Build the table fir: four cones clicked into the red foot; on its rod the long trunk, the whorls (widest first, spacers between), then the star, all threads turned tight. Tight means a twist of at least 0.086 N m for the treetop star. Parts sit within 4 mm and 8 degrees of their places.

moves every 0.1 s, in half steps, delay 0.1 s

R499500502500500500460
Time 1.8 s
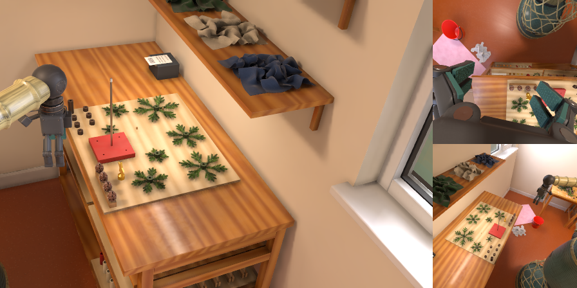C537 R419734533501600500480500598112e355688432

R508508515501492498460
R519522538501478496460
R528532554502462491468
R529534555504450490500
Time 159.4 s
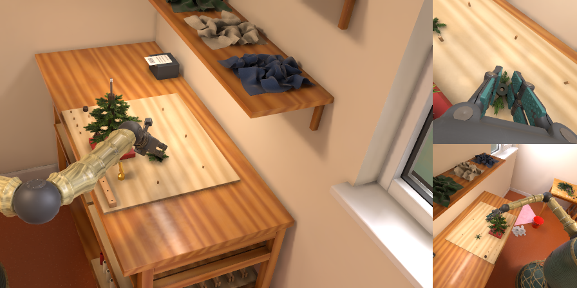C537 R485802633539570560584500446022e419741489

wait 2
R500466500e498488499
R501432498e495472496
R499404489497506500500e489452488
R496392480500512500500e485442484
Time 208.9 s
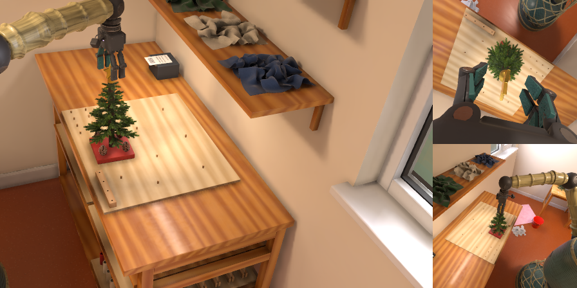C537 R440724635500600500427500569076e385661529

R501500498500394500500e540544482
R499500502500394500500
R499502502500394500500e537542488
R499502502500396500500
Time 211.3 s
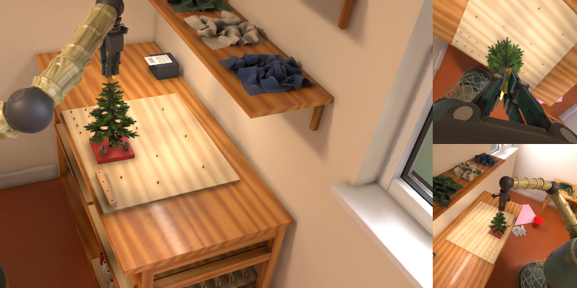C537 R440724635500600500570500428006e409694521

hold
hold
R500500500500544500500
R500500500500586500500e486474498
R500502500500602500500
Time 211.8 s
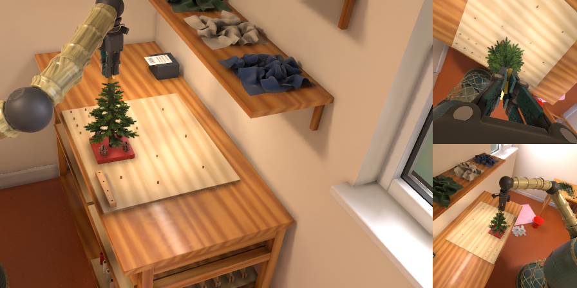C537 R440724635500600500560500420006e409692521

R501502498499604502500e482468500
R501502498497604500500e480470501
R501502498498604499500
R501504498498606499500e476464503
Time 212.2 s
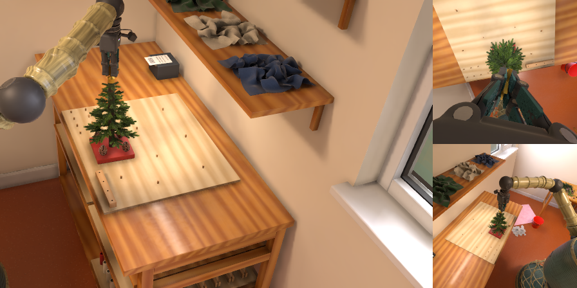C537 R440724635500600500488500401006e405685521

R500504497500606500500
R500504497499606502500e475464504
R500506497497604500500
R500506497497604500500e469462510
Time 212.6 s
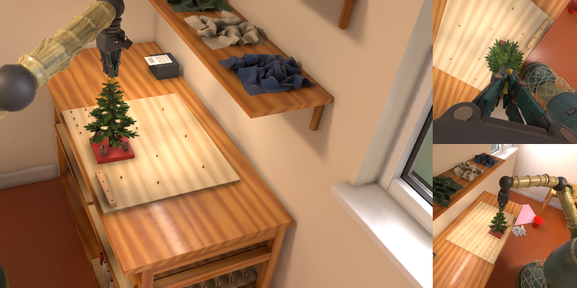C537 R440724635500600501421500439006e399677522

R500506497497604500500
R500506497497604500500e467462513
R500506497497604500500
R498506496497606500500e464460519
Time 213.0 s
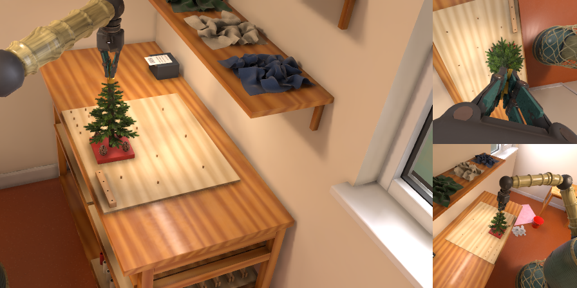C537 R440724635500600501401500512006e392669524

R498506496497604500500
R500506497497604500500e462462525
R500506497499606502500
R500504497499606502500
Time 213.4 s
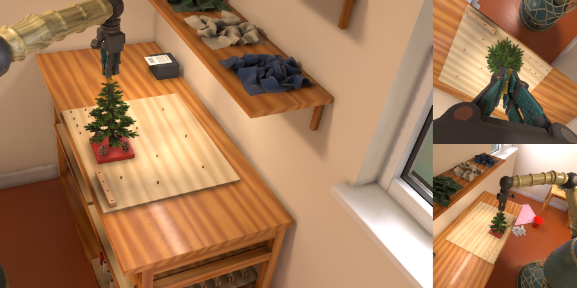C537 R440724635501600501438500579006e384660528

R498504496499604502500e455464533
R497504497499604502500
R497504497499604502500e452468540
R497504497497604500500
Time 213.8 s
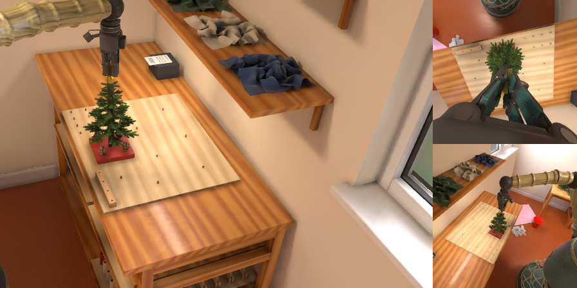C537 R440724635500600501512499599006e374652535

R500504497497604500500e449472546
R500502497497604500500
R500502497498606499500e445474553
R498502499498606499500
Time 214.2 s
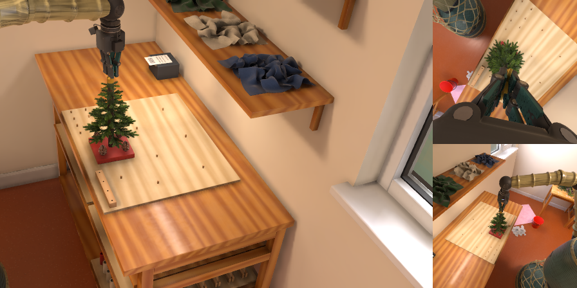C537 R440724635499600501579500562006e364646545

R498502499497604500500
R498502499497604500500e446488564
R501502498496604499500
R501500498496602499500e449496567
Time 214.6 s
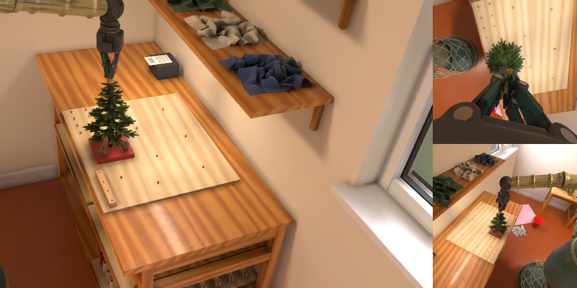C537 R439725635499600501599501487006e352642557

R501502498497596500500
R501502498498560499500
R501502498498522499500
hold
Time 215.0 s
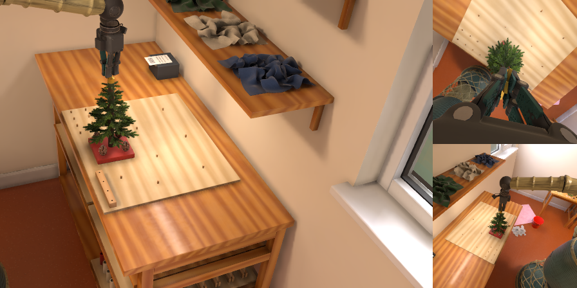C537 R439725635500600501572501430006e343642568

hold
hold
R500500500500500500500
hold
hold
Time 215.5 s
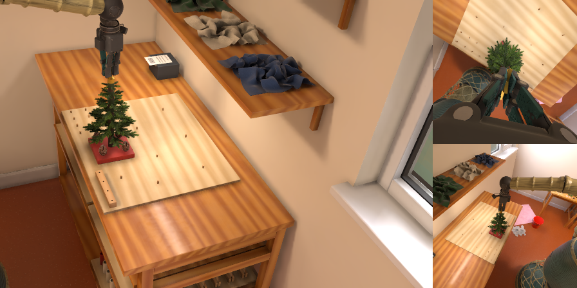C537 R439725635500600501570501428006e342642569

hold
R500500500500500500500
hold
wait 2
R501500498500498500540
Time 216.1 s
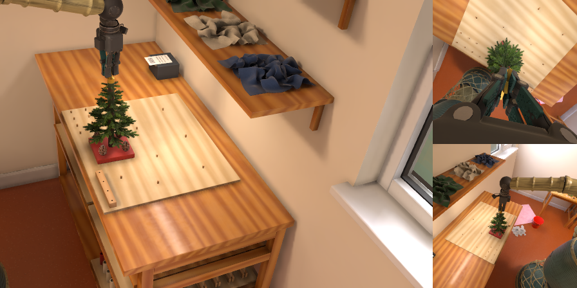C537 R439725635500600501569500428006e342642569

R501500498500492500540
R503500497497482500540
R501500498497468500540
R500500500500450500532
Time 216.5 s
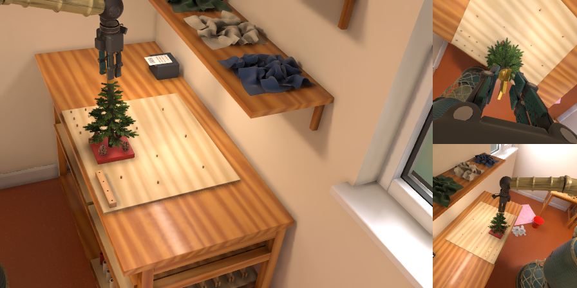C537 R440725635500600500573500432044e343642569

R500500500500424500500e538500448
R500500500500404500500
R500500500502396501500
R499500502502394501500e555512434
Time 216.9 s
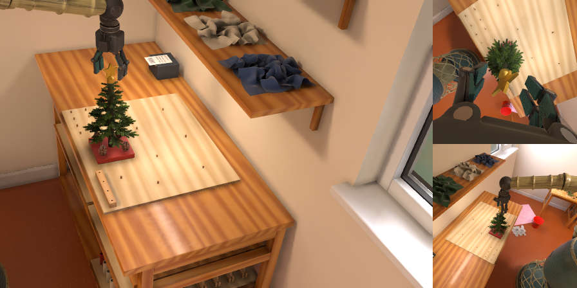C537 R440725635500600500598500479076e350642559

R499500502500394500500
R501500498500394500500e556520443
R500500500500396500500
R500502500499396502500e556528448
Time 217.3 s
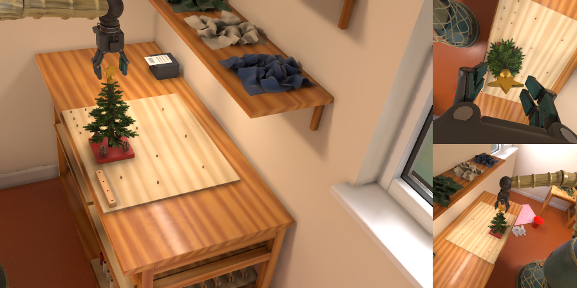C537 R440724635500600500582500557076e362645546

R499502502499394502500
R500502500500394500500e552534456
R500500500502396501500
R500500500502394501500e550538464
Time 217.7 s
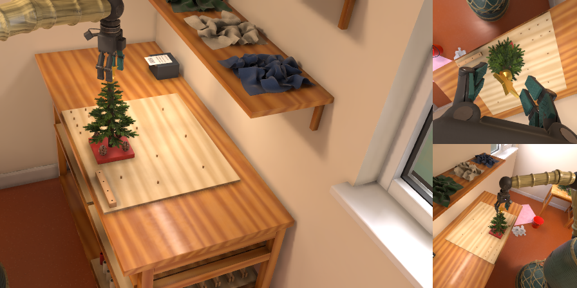C537 R440725635500600500517500599076e373652536

R499502502500394500500e549538469
R499502502500396500500
R499500502500396500500e544542475
R499500502500394500500
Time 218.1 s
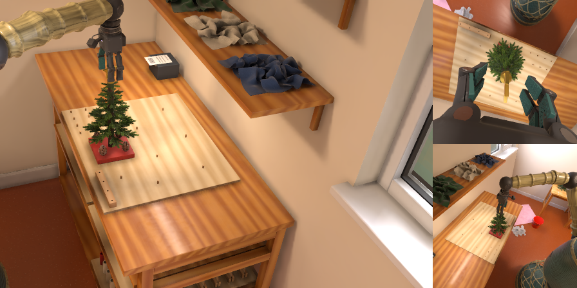C537 R440725635500600500441500581076e384660529

R500502500499394502500e541542480
R500502500500394500500
R500500500500394500500e537542485
R499500502500394500500
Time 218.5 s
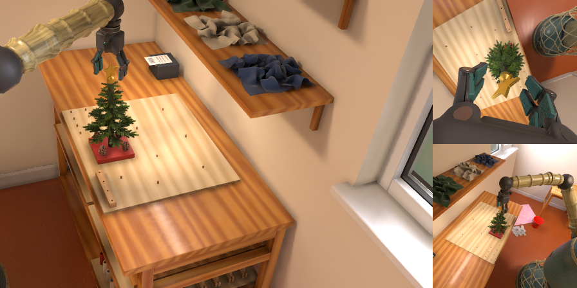C537 R440725635500600500401500513076e392669524

R499502502500396500500e532542491
R499502502500394500500
R500500500499394502500e529540494
R500500500500394500500
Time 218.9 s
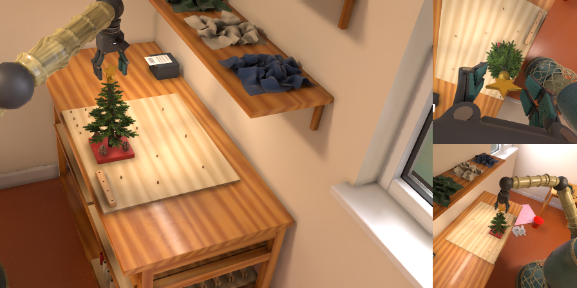C537 R440725635500600500422500438076e399678522

R499502502500394500500e527540497
R499500502500394500500
R500500500499394502500e524538500
R499500502500394500500
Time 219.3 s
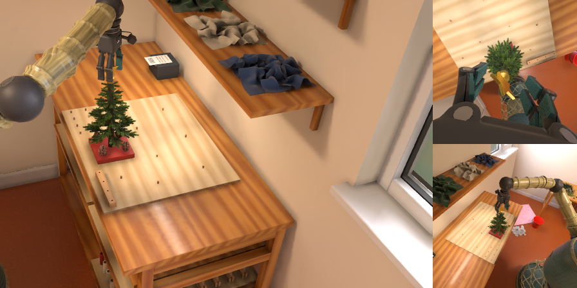C537 R440725635500600500491500400076e405686521

R499502502502394501500e521538500
R498500499500402500500
R500500500500440500500
R499500502499478502500
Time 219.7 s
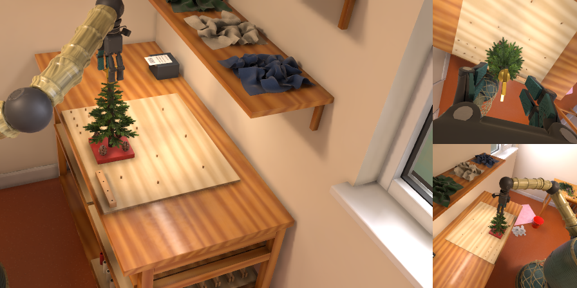C537 R440725634500600500564500423076e409693521

hold
hold
R500494503501504498460
R499488504501504498460e500500503
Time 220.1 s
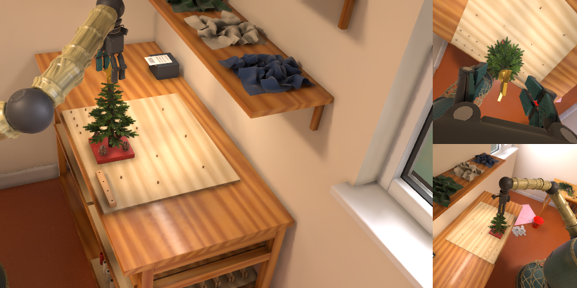C537 R440725635500600500571500430076e410694521

R497490503500502500460
R499498502500502500460
R500500500500502500469
hold
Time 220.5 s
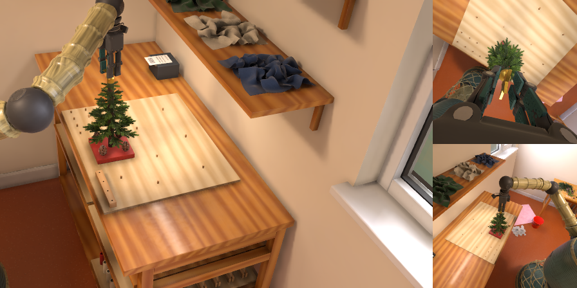C537 R440723635500600500569500428020e410694522

hold
hold
R500498500500542500500
R500500500500586500500e486474498
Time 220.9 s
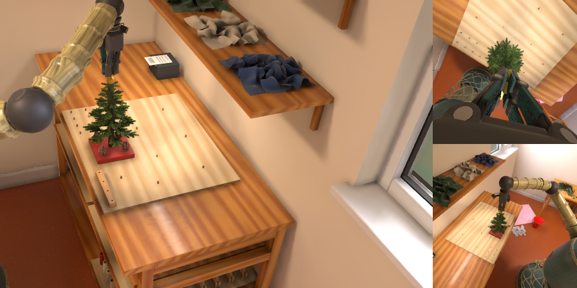C537 R440723635500600500567500425006e410694522

R500500500500604500500
R500500500500604500500e482468500
R500502500500604500500
R500502500500604500500e477466501
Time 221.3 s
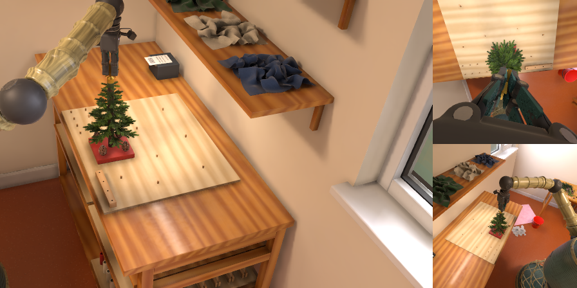C537 R440723635500600501496501400006e406687521

R500502500497604500500
R500502500499602502500e476464506
R500502500500604500500
R500502500498604499500e473464506
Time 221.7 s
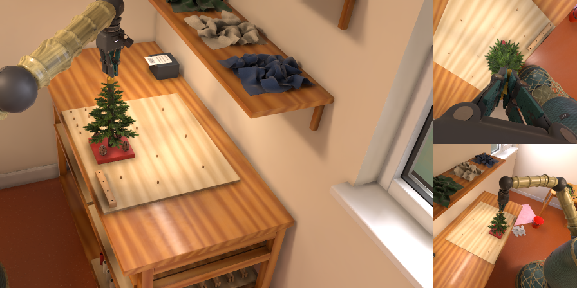C537 R440723635500600501427500432006e401679522

R500502500498604499500
R501502498499604502500e469462510
R498502499497602500500
R498502499497602500500e466462515
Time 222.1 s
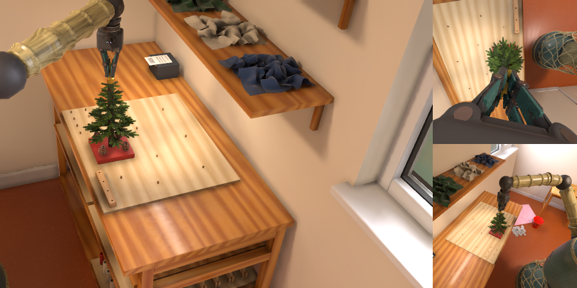C537 R440723635500600501400500504006e394671524

R498502499497604500500
R500502500497604500500e462462522
R498502499497602500500
R498502499499602502500e459462525
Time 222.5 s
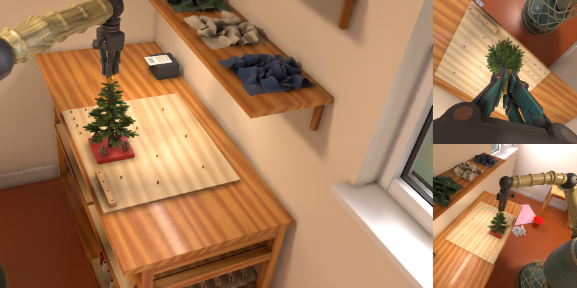C537 R440724635500600501432500573006e386662527

R498502499499602502500
R498502499499604502500e455466533
R498502499499604502500
R498502499499602502500e453468538
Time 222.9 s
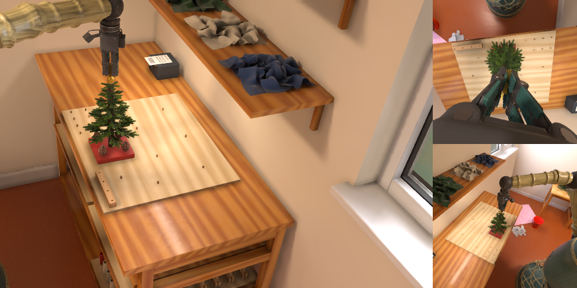C537 R440724635500600501504499600006e377654533

R498500499499602502500
R500500500500604500500e450472544
R500500500498604499500
R500500500498602499500e449476551
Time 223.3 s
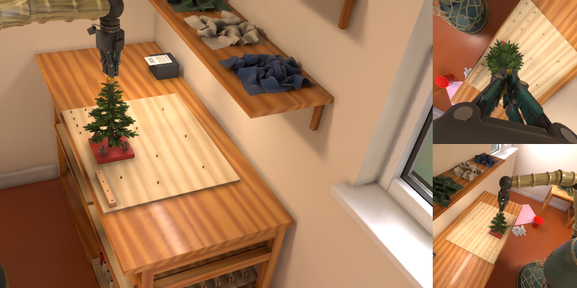C537 R440724635500600501573500568006e366648542

R500500500498602499500
R500500500498596499500
R500500500498560499500
hold
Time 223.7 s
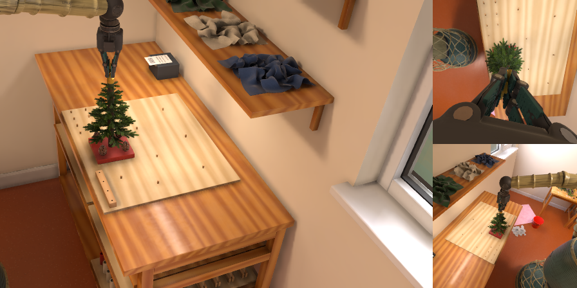C537 R439724635500600501600500504006e355643553

hold
hold
R500500500497494500540
R500500500497488500540e511504491
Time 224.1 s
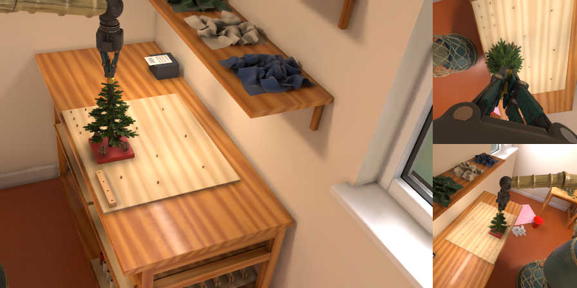C537 R439724635500600501600500500006e353642555

R500500500498472499540
R500500500500450500540
R500500500500424500532
R500502500500402500500e552520447
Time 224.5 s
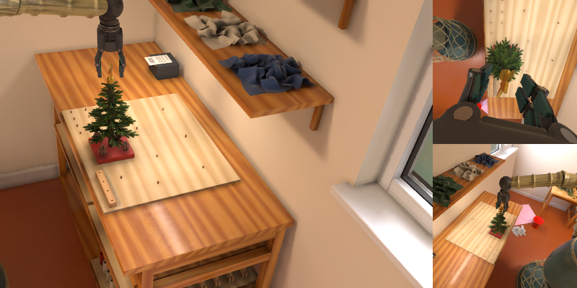C537 R440724635500600500596500529064e357644551

R500500500500392500500
R500500500499392502500e558530450
R499500502499392502500
R499502502500392500500e554534457
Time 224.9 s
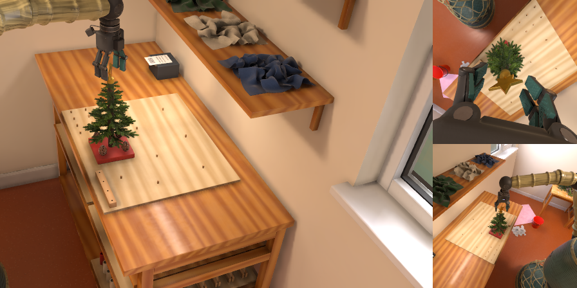C537 R439724635500600500545500589076e368649540

R500502500500392500500
R500500500500392500500e550540464
R499500502500390500500
R500502500499392502500e548542470
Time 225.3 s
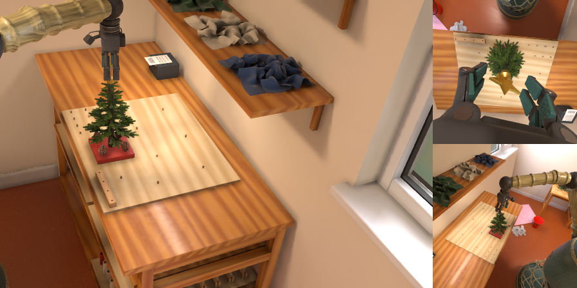C537 R440724635501600500465500594076e379656532

R500502500499392502500
R499502502502392501500e544542477
R499500502502390501500
R500500500500398500500e537542485
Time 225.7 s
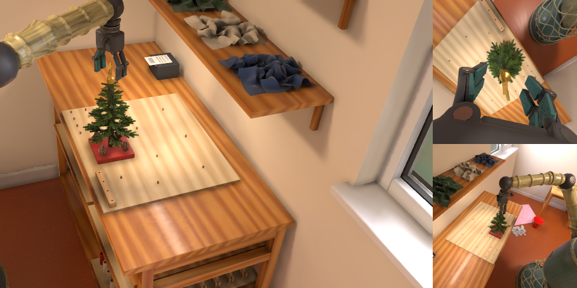C537 R439724635500600500407500538076e389665526

R500500500500438500500
R499502502500480500500
hold
hold
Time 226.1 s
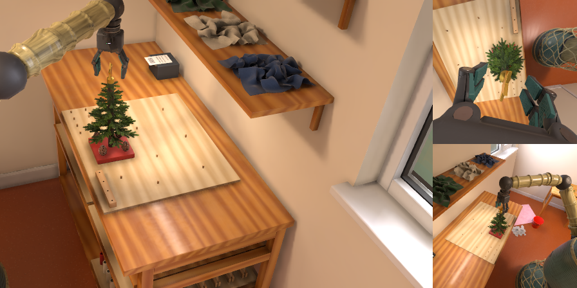C537 R440724635500600500400500500076e394671524

R499496502500500500460
R500492503500498500460
R499492502500498500460
R499496502500500500460
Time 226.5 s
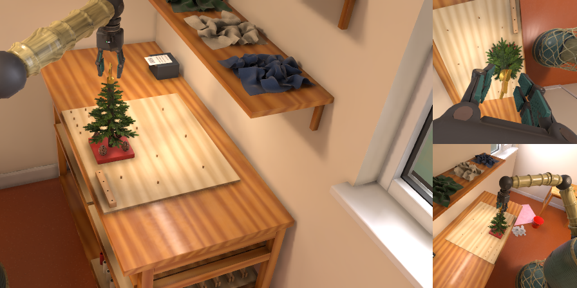C537 R440723635500600500400500499039e394671524

R500500500500500500466
R500500500
hold
hold
R500502500500516500500
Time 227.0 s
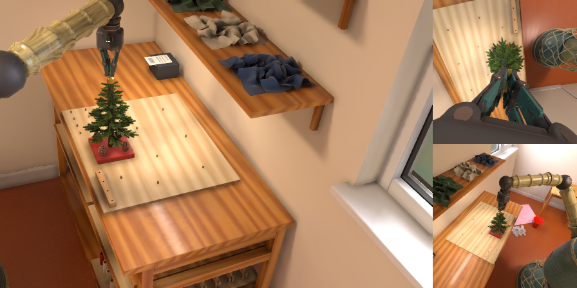C537 R440723635500600500400500499006e394671524

R500502500500530500500
R500504500500536500500
R500506500499536502500e492490506
R500506500499536502500
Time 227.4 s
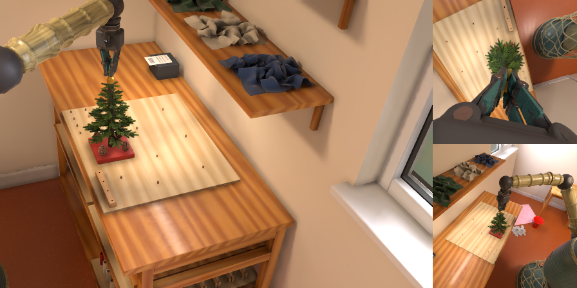C537 R440723635500600500402500521006e392668525

R500508500500536500500
R497510500498532499500
R499512502499528502500e495496503
R500512500499528502500e497498503
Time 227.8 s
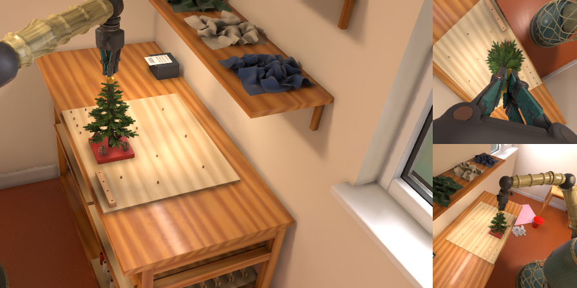C537 R440723635501600500410500544006e389665526

R500512500499528502500e495496503
R497512500499528502500
R497512500499526502500
R499512502499526502500
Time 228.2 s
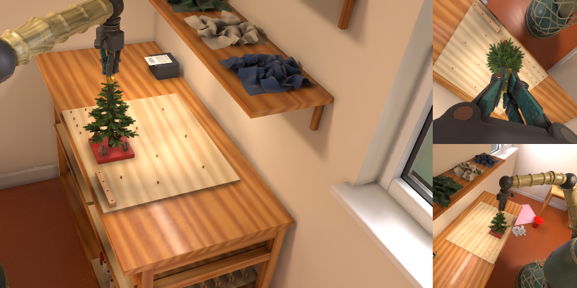C537 R440723635500600500421500561006e388664527

R499512502499526502500
R497512500499520502500
R497512500499514502500
R497512500499510502500
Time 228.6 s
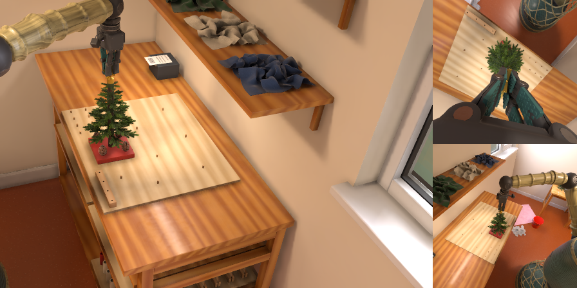C537 R440723635500600500432500573006e385661528

R499512502499510502500
R500500500500496500500
hold
hold
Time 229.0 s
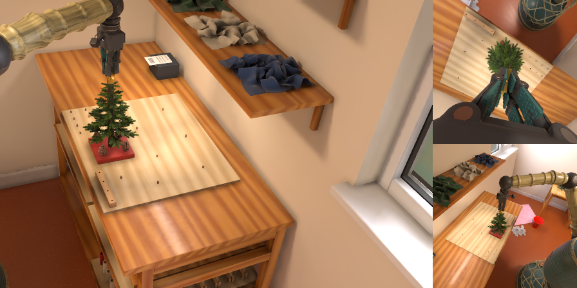C537 R440723635500600500433500574006e385661529

hold
R499500502500500500500
R499500502500500500524
hold
hold
